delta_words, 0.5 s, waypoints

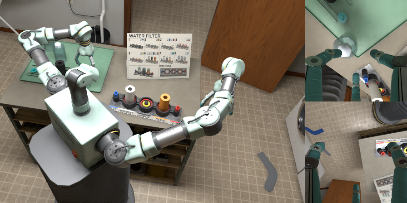R 415 1000 827, 0 100 0, -68 0 74, 142, tips 0 -82 147, 71 41 147, -71 41 147. L -277 1132 1175, 1 100 -1, 33 0 94, 71, tips 0 43 146, 38 -22 147, -38 -22 147. Base. Camera 1321, 7 78 63, 100 -9 0

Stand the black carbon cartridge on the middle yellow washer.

R right 0 L left 153 down 24 away 60 tipaway 0 open 1t500500500i501500500m500500500 B500500500
